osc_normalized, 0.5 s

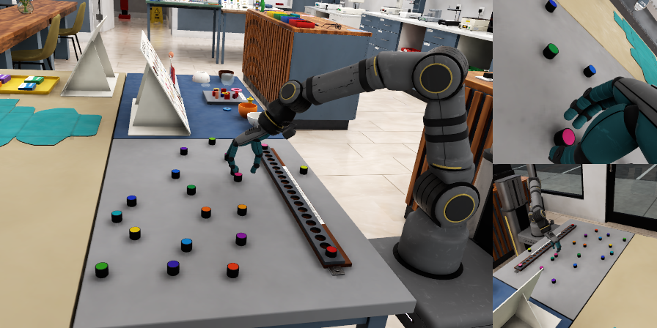R 426 -269 843, 0 0 -100, 95 -31 0, 31, tips 13 18 104, 20 61 105, 5 61 105. Base. Camera 700 678 1280, -26 -88 -40, -97 25 7

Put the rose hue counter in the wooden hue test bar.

[0.025, -0.046, -0.007, 0.000, 0.000, 0.000, 0.24, 0.000, 0.000, 0.000, 0.000, 0.000, 0.000, 0.000, 0.000, 0.000, 0.000, 0.000, 0.000]
